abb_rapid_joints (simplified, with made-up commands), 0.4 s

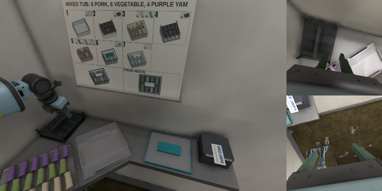R joints 9 113 9 134 105 -72 46, 328 -362 1023, 0 0 -100, 0 -100 0, 110. L joints 94 70 -77 84 82 -73 13, 542 510 938, 25 -1 -97, -2 -100 0, 34. Torso joints 455. Base. Head 14 35. Camera 170 21 1388, 80 20 -57, 24 -97 0
T_ROB_R: MoveAbsJ [8.7,113.4,9.4,134.4,104.5,-71.7,46.5], v10, fine, tool0;
T_ROB_R: g_MoveTo 110.0;
T_ROB_L: MoveAbsJ [94.5,69.8,-77.3,83.8,81.8,-72.8,13.0], v10, fine, tool0;
T_ROB_L: g_MoveTo 34.4;
Set_torso [454.7];
Set_base [0.0,0.0,0.0];
Set_head [13.9,35.0];

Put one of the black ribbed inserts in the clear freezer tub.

T_ROB_R: MoveAbsJ [8.9,113.3,9.3,134.4,104.5,-71.7,46.4], v10, fine, tool0;
T_ROB_L: MoveAbsJ [91.7,64.3,-75.4,61.9,85.2,-69.5,-4.5], v300, fine, tool0;
Set_base [0.0,-0.1,0.0];
